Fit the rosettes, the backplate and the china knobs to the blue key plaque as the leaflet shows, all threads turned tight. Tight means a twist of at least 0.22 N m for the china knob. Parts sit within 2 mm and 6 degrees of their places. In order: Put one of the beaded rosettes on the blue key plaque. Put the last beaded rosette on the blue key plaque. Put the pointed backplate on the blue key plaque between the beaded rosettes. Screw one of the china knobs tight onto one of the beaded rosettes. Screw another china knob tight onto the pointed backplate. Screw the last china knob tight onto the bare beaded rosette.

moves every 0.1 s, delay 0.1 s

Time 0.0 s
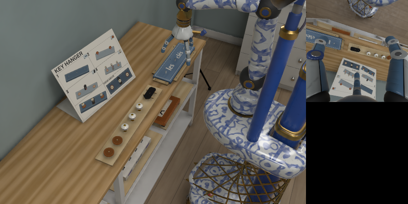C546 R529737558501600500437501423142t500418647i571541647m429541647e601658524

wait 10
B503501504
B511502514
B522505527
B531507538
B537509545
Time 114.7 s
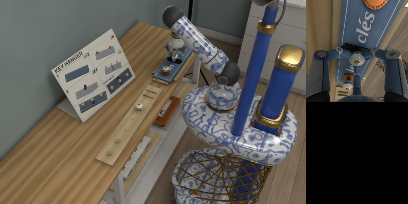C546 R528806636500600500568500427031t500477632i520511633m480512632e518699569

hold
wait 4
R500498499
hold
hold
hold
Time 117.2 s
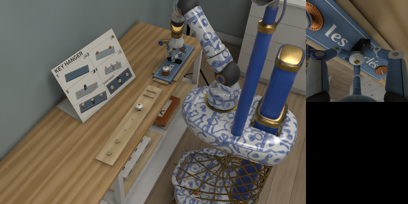C546 R528806636500600500515500599040t500472632i525514633m476514633e535688577

R501500500500439500500
R500500500500440499500
R500500500500440499500
R500499500500439500500
R500499499500439500500
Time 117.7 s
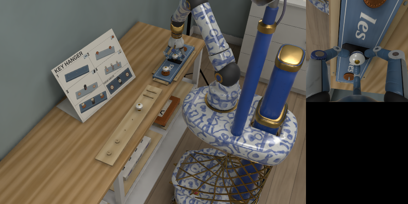C546 R528806636500600500419500558040t500472632i525514633m476514633e545685581

R500500499500440500500
R500500500500440500500
R500500500500440500500e515501507
R500500500501439500500
R500500499501439500500
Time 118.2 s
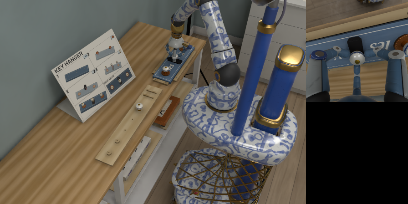C546 R528806636499600500412499453040t500472632i525514633m476514633e554685586

R500500500500440499500
R500500500500440499500
R499500500500439500500
R500500499500443500500
R501500500500464500500
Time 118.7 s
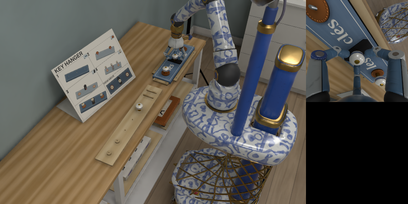C546 R528806636500600500503500400040t500472632i525514633m476514633e564686590

R500500500
hold
hold
hold
hold
hold
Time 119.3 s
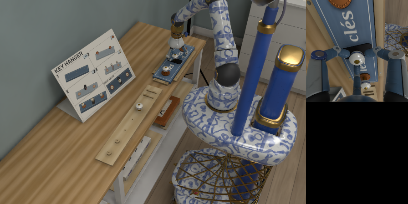C546 R528806636500600500534500406040t500472632i525514633m476514633e566687591

R500501500
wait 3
Rt500506500i495497500m504497500
R500500500500503500500
R500500500500513500500i495497500m504497500
R500500500500524500500t500500499i498499498m502499498
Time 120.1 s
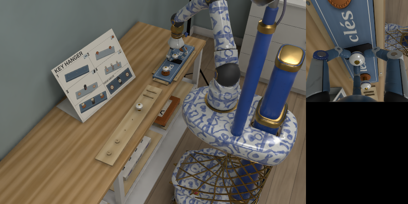C546 R528806636500600500532500405033t500476633i522513633m478512633e566687591

R500500500500540500500t500502498i495497496m505497497
R500500500500553500500t500505496i491495494m508495494
R500500500500560500500i492496495
R500499500500561501500m506496496
R500499500500561501500
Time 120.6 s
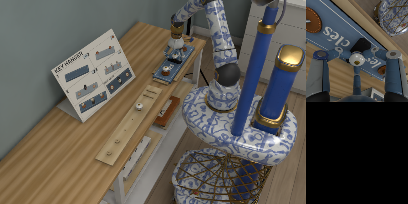C546 R528806636500600500458500409031t500476631i521511632m480512632e560686588

R500499500500561500500
R500499500499561500500e478499490
R500499500499561500500
R500499500500561500500
R500499500500561500500
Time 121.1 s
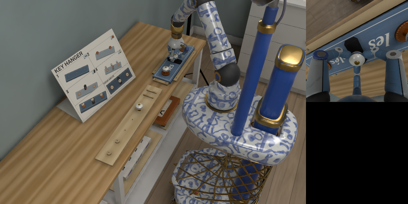C546 R528807636499600500400499498031t500476631i521511632m480512632e550685584

R500499500500561501500
R500499500500561501500
R500499500500561500500
R500499500499561500500
R500499500500561501500
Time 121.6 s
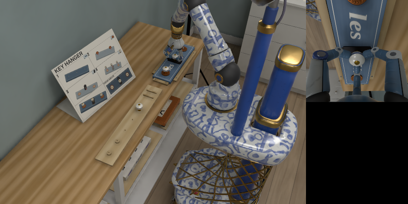C546 R528807636500600500454500589031t500476631i521511632m480512632e540686580

R500499500500561501500
R500499500500560500500
R500499500500560500500m506495496
R500498500500561500500
R500498500500561501500e480511490
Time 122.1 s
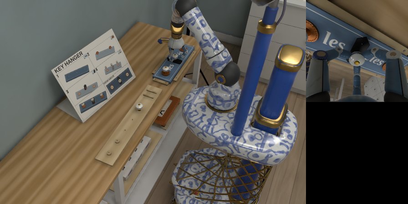C546 R528807636500600500558500581031t500476631i521511632m480511632e531690575

R500499501500561501500
R500499500500561501500
R500499500500561500500
R500499500500561500500
R500499500500561500500
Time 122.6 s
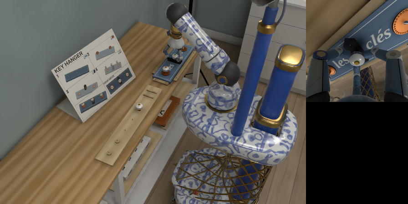C546 R528807636499600500599501483031t500476631i521512632m480511632e522696571

R500499500500557501500
R499498500500536501500
R500498500500514500500
hold
hold
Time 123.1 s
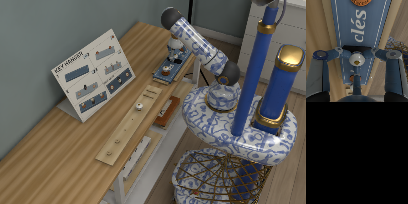C546 R528807636499600500559501419031t500476631i521512632m480511632e517700568

R500499500500498500500t500503499i496498498m503497498
R500499500500496500500t500501499i498499499m501499499
R500498500500486500500t500499500i501500500m500501500
R500499500500473500500t500499500i501500500m499501500
R500499500500457499500t500498500i502500500m499501500e508492504
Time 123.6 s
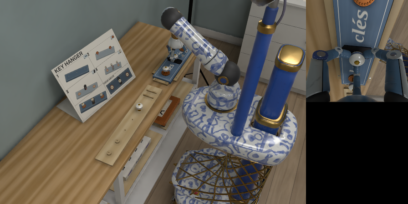C546 R528807636499600500566501425033t500475632i521513632m479512632e517700569

R500500500500446499500t500498500i502501500m498501500
R500500500500440499500
R501499500500439500500
R500499500500439500500t500499500
R500500499500439500500m500501500
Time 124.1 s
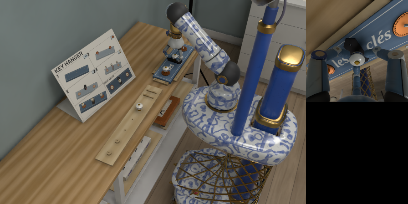C546 R528807636500600500600500510038t500473632i524513632m476513632e524694572

R500500499501438499500
R500499500501438500500t500499501
R500499500500439500500m499500501e516493507
R500500501500439499500
R500500500500439499500
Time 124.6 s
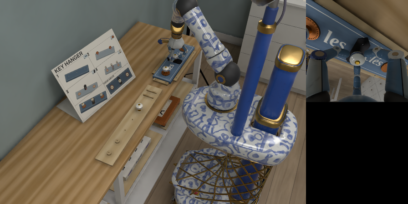C546 R528807636499600500534500594039t500472632i524514632m476514632e533689576

R500499500500439499500
R500499500500439500500
R500499500500439500500
R500500500500439499500
R500500500500439499500
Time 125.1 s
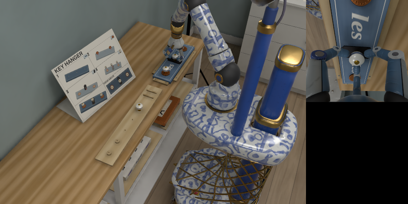C546 R528806636499600500431500572040t500472633i524514632m476514633e543686580

R500500500500439500500
R500500500500439500500
R500500499500439500500
R500500499500439499500
R500500500500439499500
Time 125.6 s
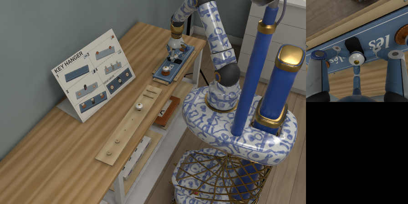C546 R528806636499600500405499470040t500472633i524514632m476514633e553685585

R500500500500440500500
R500499500500439500500
R501499499501443500500e514501506
R500500500501464500500
R500500500500486500500
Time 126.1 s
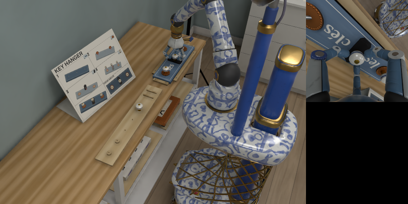C546 R528806636500600500483500401040t500472633i524514632m476514633e562686589

hold
hold
R500500500500502500500t500503500i498499500m503499500
R500500501500505500500t500506500i496498500m505498500
R500500501500513500500
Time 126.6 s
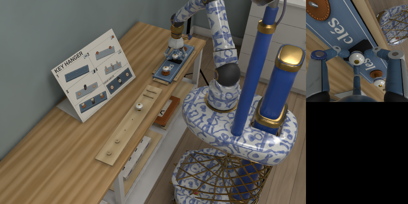C546 R528806636500600500495500400039t500472633i524513632m476513633e562686590

R500500500500524501500t500504500i496498500m504497500
R500500500500538501500t500501498i496498497m504497497
R500500500500550500500t500504497i492496495m507495495
R500500500499556500500t500507495i489494493m511493492
R500499500499557500500t500508495i488494492m512493492
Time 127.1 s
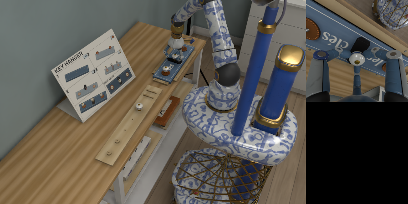C546 R528806636499600500445500417032t500476632i521512632m480512633e558685588

R500499500500557500500i487494492
R500499500500557500500
R500498500500557501500i487494493
R500498500500557501500i488494493
R500498500500557500500
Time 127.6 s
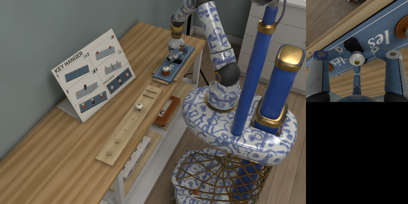C546 R528807636499600500400499505030t500477631i521511631m481511632e550685584

R500498500499557500500
R500498500500557501500e480504490
R500498500500557501500
R499498500500557500500
R500498500500557500500
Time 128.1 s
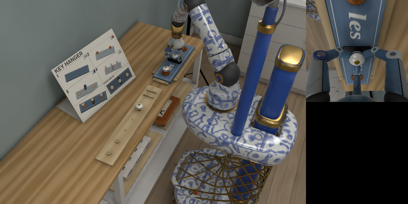C546 R528807636499600500454500589030t500476631i521511632m481511632e540687579

R499498500500556500500
R500499500500556501500
R500499501500557501500
R500498501500558500500i485498493m509489493
R499498501500558500500
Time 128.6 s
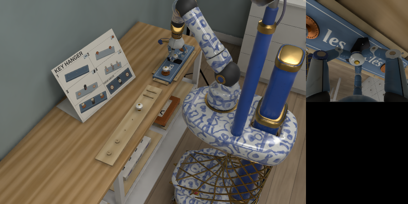C546 R528807636499600500552500585030t500476631i522508632m483514632e532690575

R500499500500558501500i486501493m507484492
R500499499500558501500t500508496i488503494m507482491
R499499498499555500500i490503495m505480491
R499499497499542500500i493502497m502478491
R499500497500529500500t500508496i496501499m499478492
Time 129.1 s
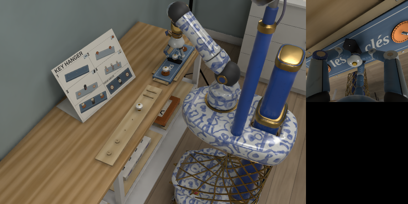C546 R529807637499600500600501500027t500475632i514509629m488520631e524695572

R499499499500494500500
R498499499i499501501m498479494
hold
Ri498495497m500480493
hold
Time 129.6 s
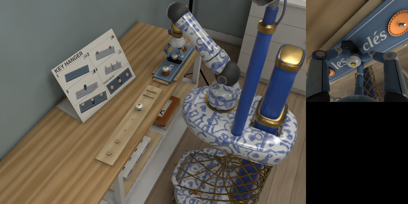C546 R529806638499600500600501492026t500475632i512511629m487518632e524695572

Rt500507496i499497498m502488495
R497499495t500502499i500501501m501496499
R496498494t500499500i501503502m499500500
R497498494t500498500i501503501m498500500
Rt500498500i501502500m497499500
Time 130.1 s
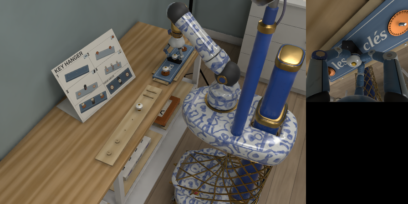C546 R529806637499600500600501491028t500474632i513510629m487521632e524695572

Rt500497500i500501499m497499500
R499500498t500495500i505503500m493500500
Rt500498500i508503501m491498500
Ri509503501m491498500
Ri506501501m495495500
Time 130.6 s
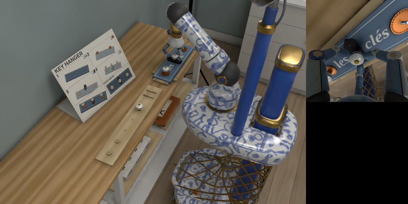C546 R528806636499600500600501492040t500469632i520514631m480520632e523694571

Ri502500501
R501500500
R502500501
Rm500499500
hold
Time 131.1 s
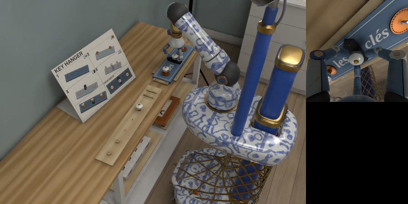C546 R529806636499600500600501492044t500470632i525515632m474516632e523694571

hold
R500492499500489500500t500497501i503501501m497501501
R500483499500477499500i503501502
R499474496500464499500
R495470491500454500500t500499501m499501501
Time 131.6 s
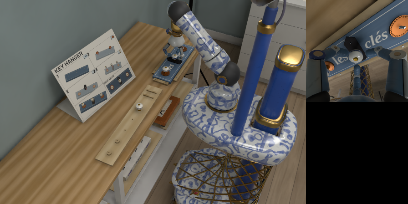C546 R529803636499600500600501508047t500468633i527516633m473516633e525692571

R488474477500448500500
R481482462500447499500
R474491449500448499500
R471497443500448500500
R470500441500448500500
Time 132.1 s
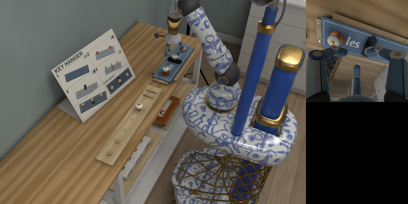C546 R521792621500600500555500583050t500467634i528516634m471517634e534677559

R469500440500448499500
R469500440499448499500
R469500440499448499500
R470500440499448500500
R470500440500448500500
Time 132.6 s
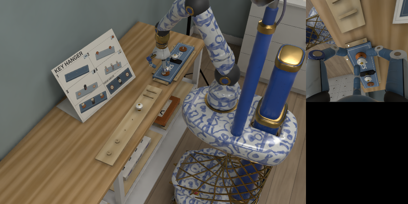C546 R506792590500600501464499593050t500467634i528516634m471517634e540669546

R470500441500448500500
R469500441499448500500
R470500440499448499500e494501484
R471501441500448500500e491503484
R473505446500448500500
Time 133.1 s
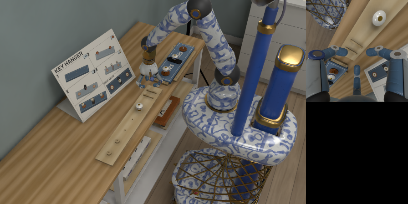C546 R491792559500600501403500523050t500467634i528516634m471517634e540668537

R478509456500450500500
R485513472499459500500
R493514487499470500500
R498511497499484501500
R500507500500494501500
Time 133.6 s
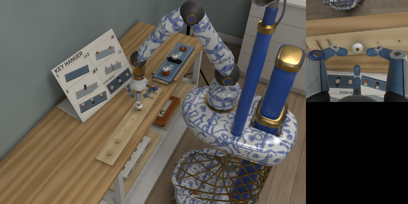C546 R481797539500600500416500446050t500467634i528516634m471517634e533672534

R500504500
hold
hold
hold
R500500500
hold
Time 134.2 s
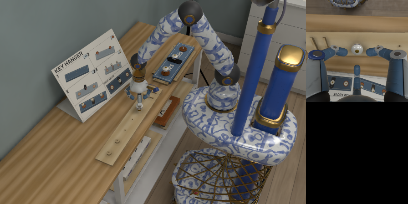C546 R481799539499600500418499442050t500467634i528516634m471517634e532672535

R499500500
hold
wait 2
R500506500499500499500
R501512500
R500517500
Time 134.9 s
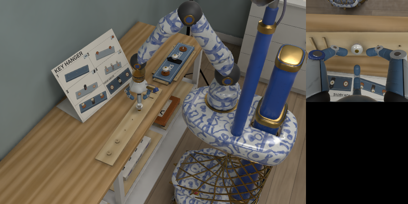C546 R481800539500600500418500442050t500467634i528516634m471517634e531673535

R501519500
R500517500
R500512501
R500507500
R501505500
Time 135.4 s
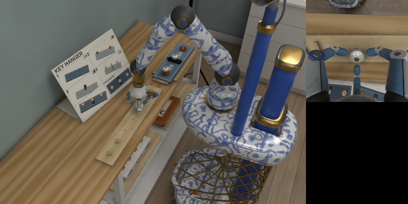C546 R481808539500600499418500442050t500467634i528516634m471517634e525677536

hold
R500501500
hold
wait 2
Rt500506499i496498499m505497499
Rt500511499i491495499m510494499
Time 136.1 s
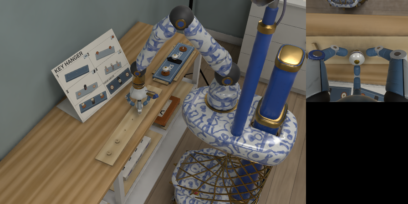C546 R481810539500600499418500442049t500467634i528516634m472517634e524678536

Rt500501499i499499499m502499499
Rt500506497i492496496m507495496
Rt500504499i496498499m504498499
Rt500505499i496498499m504498499
Rt500505498i495496497m506497497
